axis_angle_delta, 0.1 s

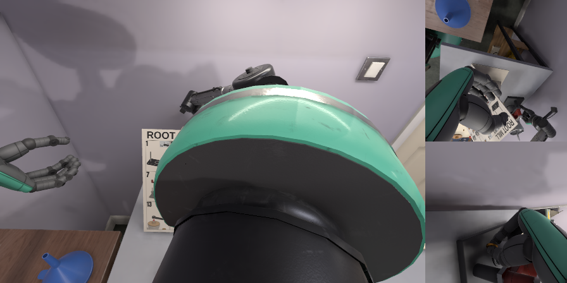R 175 -726 55, -40 27 -87, -51 -86 -3, 0, tips 15 39 124, 17 51 125, 6 45 63, -10 42 56, -22 41 51. L 419 -286 283, -27 -95 -17, 1 -18 98, 30, tips 15 -24 124, 21 -69 126, 4 -69 125, -12 -70 122, -28 -72 109. Base. Head -73 38. Camera 44 -83 565, 20 -76 -62, -96 -29 4

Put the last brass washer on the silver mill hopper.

right position: 0.3 -0.2 1.2; rotation: 0.71 0.23 -0.66 0.1; thumb: 0.1 0.9 -0.3; index: 0.1 -0.8 -0.2; middle: 0.0 0.0 0.0; ring: 0.0 0.0 0.0; little: 0.1 -0.1 0.1
left position: 0.0 0.0 0.0; gripper: 3.0; thumb: 0.0 0.0 0.0; index: 0.0 0.1 0.0; middle: 0.0 0.0 0.0; little: 0.0 0.0 0.0
base: 0.0 0.0 0.0
